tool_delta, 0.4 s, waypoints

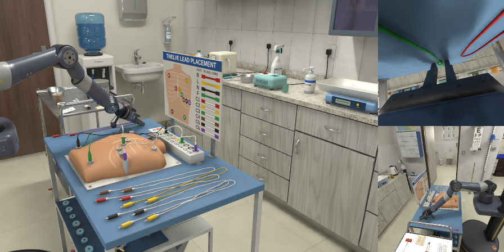R -265 548 1653, 54 62 57, -72 0 69, 21. Base. Camera 563, 0 32 95, 100 1 0

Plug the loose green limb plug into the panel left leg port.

R501500500500499500479 B500500500
